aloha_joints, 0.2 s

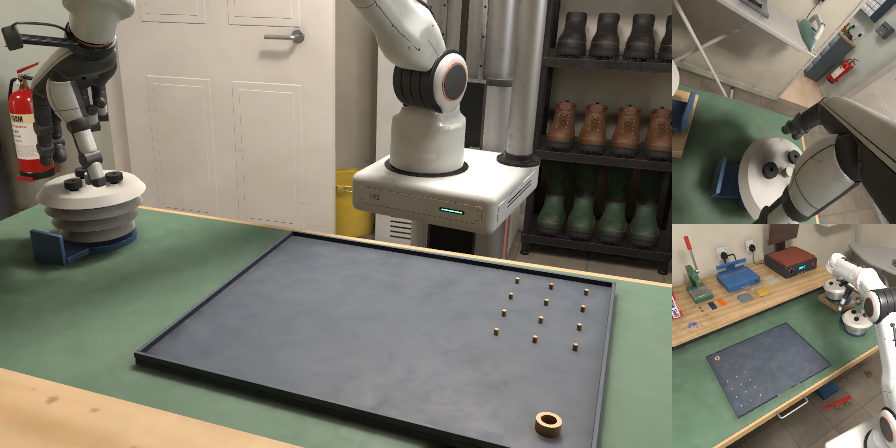R joints 17 39 63 -67 98 68, 670 -319 963, -2 1 -100, -31 -95 0, 136, tips 21 -15 176, 34 145 178, 9 148 178, -14 57 94, -30 55 84. Torso joints 440. Base. Camera 1359 528 1263, -81 -46 -36, -50 87 0
[0.289, 0.687, 1.107, -1.173, 1.719, 1.188, 1.00, 0.021, -0.015, 0.176, 0.034, 0.145, 0.178, 0.009, 0.148, 0.178, -0.014, 0.057, 0.094, -0.030, 0.055, 0.084, 0.440, 0.000, 0.000, 0.000]

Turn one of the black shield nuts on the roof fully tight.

[0.297, 0.590, 1.256, -1.104, 1.512, 1.157, 0.86, 0.021, -0.002, 0.177, 0.034, 0.135, 0.178, 0.009, 0.136, 0.178, -0.014, 0.057, 0.093, -0.030, 0.055, 0.084, 0.440, 0.000, 0.000, 0.000]
